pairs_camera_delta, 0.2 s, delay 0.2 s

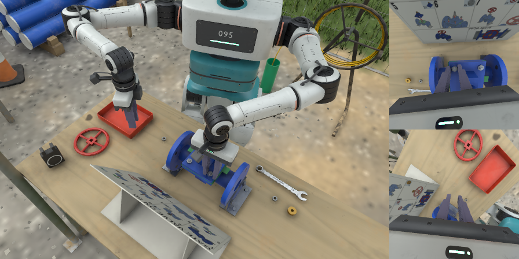R -212 -29 979, -2 63 78, 10 -77 63, 23. L 52 139 910, -3 62 78, -87 -40 29, 23. Base. Camera 962, 3 -63 -78

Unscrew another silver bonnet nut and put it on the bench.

R: position x=+0 y=+0 z=+0 rotation rx=+0.0 ry=-0.1 rz=-0.1 | L: position x=-1 y=+0 z=+1 rotation rx=+0.0 ry=+0.3 rz=+0.3 grip=-23 | base forward=+0 left=+0 turn_left=+0.0
